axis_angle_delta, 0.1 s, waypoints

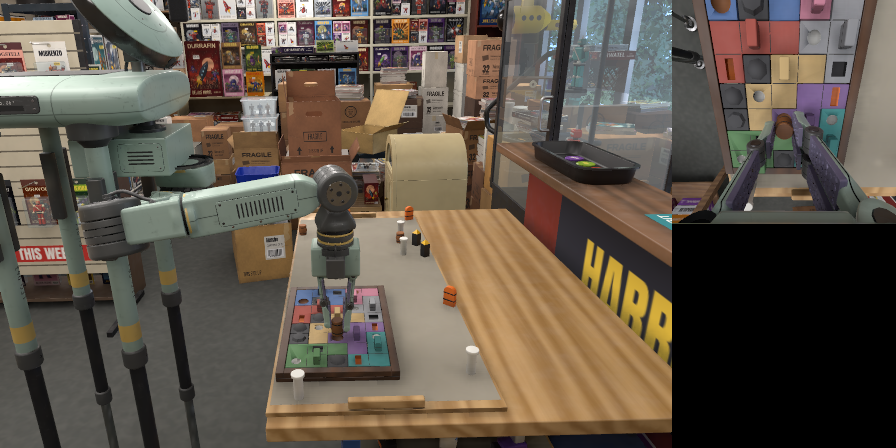R 564 -308 71, 0 0 -100, 100 -1 0, 21. Base. Camera 565 -1132 550, 0 94 -34, 100 -1 -2

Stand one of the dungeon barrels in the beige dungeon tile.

position: 0.0 0.0 -0.6; rotation: 0.43 -0.90 -0.04 0.4; gripper: 1.0
base: 0.0 0.0 0.0
